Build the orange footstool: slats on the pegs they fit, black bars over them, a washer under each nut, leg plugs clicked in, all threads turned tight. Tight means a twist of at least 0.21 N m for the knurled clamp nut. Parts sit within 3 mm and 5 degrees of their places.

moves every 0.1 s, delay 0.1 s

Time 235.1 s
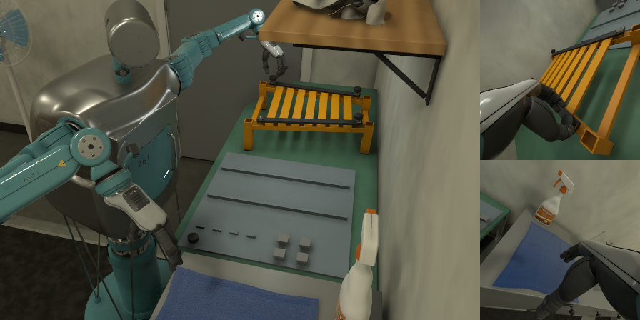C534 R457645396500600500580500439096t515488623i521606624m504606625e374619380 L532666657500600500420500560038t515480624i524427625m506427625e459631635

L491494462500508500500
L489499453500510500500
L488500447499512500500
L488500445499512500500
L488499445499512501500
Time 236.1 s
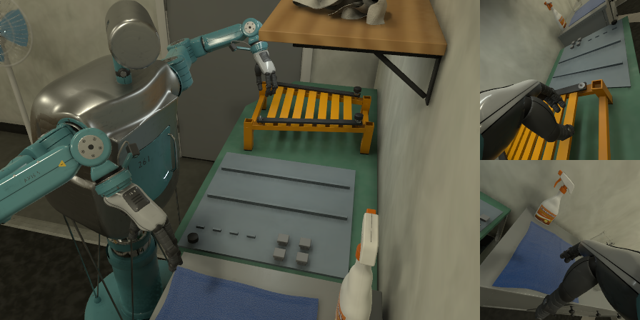C534 R457645396500600500580500439096t515488623i521606624m504606625e374620380 L520662601501600501451499587038t515480624i524427625m506427625e445637635

L489499444499512501500
L489500444499512500500e518498500
L489500444499512500500e524498499
L490500445499512500500
L490502445499512500500
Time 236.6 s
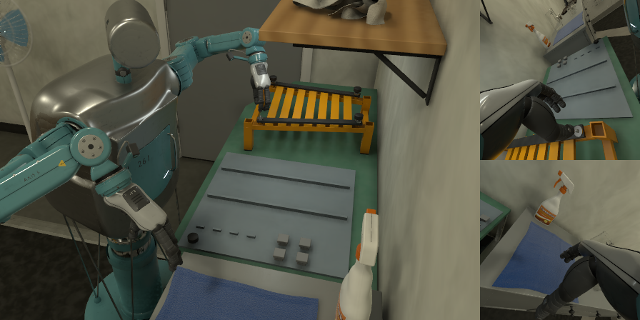C534 R457644396500600500580500439096t515488623i521606624m504606625e374619380 L514662572500600501471499596038t515480624i524427625m506427625e455634635

L490506445499512500500
L490510445499512500500
L490513445499512501500
L489513445499512501500
L488513446499511500500
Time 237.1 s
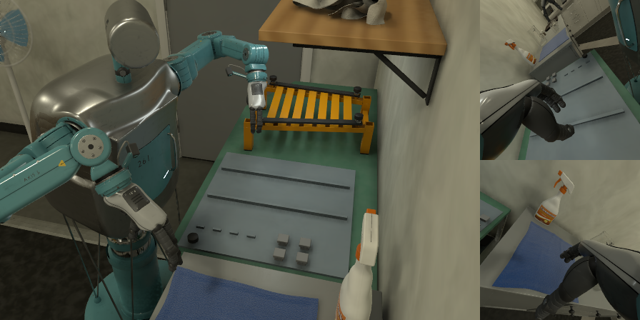C534 R457645396500600500580500439096t515488623i521606624m504606625e374619380 L509667543500600501493499600038t515480624i524427625m506427625e478627630

L487513446499511500500
L485514447499511500500
L482514448499511500500e549491458
L477513450499511500500e545491454
L474512452499511500500e541495449
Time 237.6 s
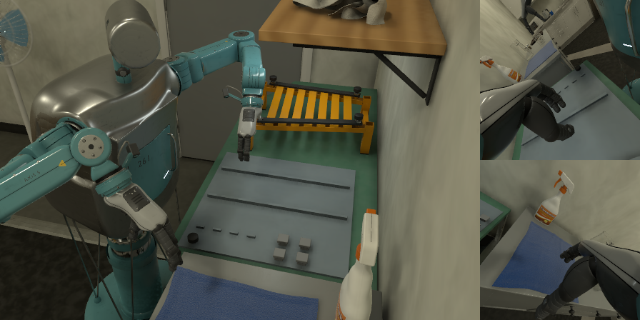C534 R457645396500600500580500439096t515488623i521606624m504606625e374620380 L500674515500600501513499599038t515480624i524427625m506427625e505623610

L471513453499511500500e537498447
L470513453499511500500e532499441
L470513453499511500500e527502438
L470513453499510500500e521505436
L470513453499510500500e515507436
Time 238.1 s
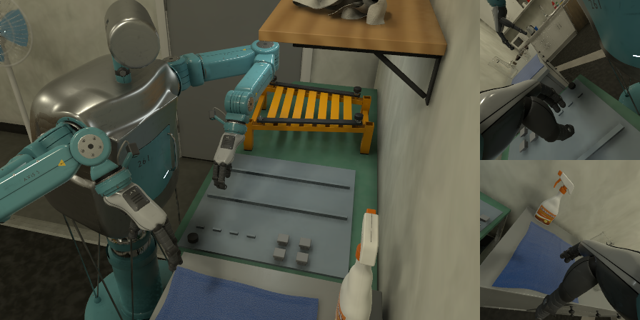C534 R457645396500600500580500439096t515488623i521606624m504606625e374619380 L484681490500600501533499594038t515480624i524427625m506427625e521623578

L469512453499510500500e508508435
L469512454499510500500e502509437
L474511461499509500500
L485507477
L496502492499502500500
